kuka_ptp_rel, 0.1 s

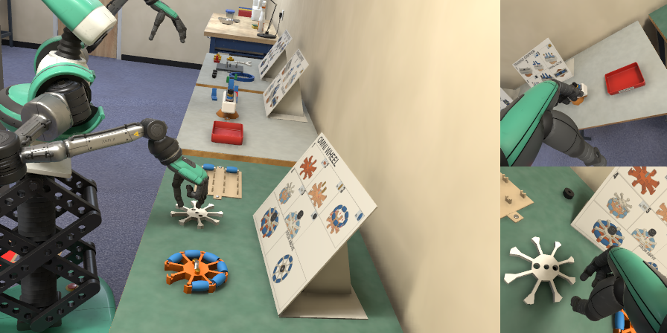R joints 117 126 -99 137 71 -66 25, 351 -448 69, 0 0 -100, 98 -21 0, 16, tips 15 25 124, 15 69 126, 6 43 74, -10 40 64, -21 39 57. L joints 121 75 -58 111 92 -106 35, 420 328 348, 0 0 -100, -100 0 0, 96, tips 15 12 123, 21 -106 124, 4 -106 125, -13 -107 122, -28 -104 102. Torso joints 192. Base. Camera 43 -1565 663, 35 86 -38, 94 -33 13

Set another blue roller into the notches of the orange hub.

R: PTP_REL {A1 -0.08, A2 -3.99, A3 -0.46, A4 0.10, A5 1.85, A6 0.94, A7 -1.84}
R: GRIP(16.4)
R: SET_ring({ring_x 0.0, ring_y 0.1, ring_z 0.9})
L: PTP_REL {A1 0.11, A2 -0.10, A3 0.05, A4 -0.12, A5 0.00, A6 -0.12, A7 -0.02}
